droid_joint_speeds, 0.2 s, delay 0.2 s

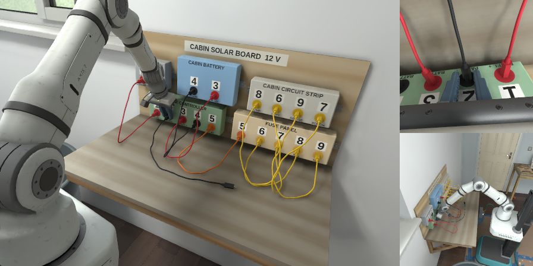R joints -21 47 88 -17 23 31, 717 226 73, 41 4 -91, -8 100 0, 24. Torso joints 543. Camera -70 -435 547, 75 47 -48, 55 -83 6

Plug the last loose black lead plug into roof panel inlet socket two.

[-0.06, -0.52, 0.57, -0.39, 0.12, 0.86, 0.79, 0.000]
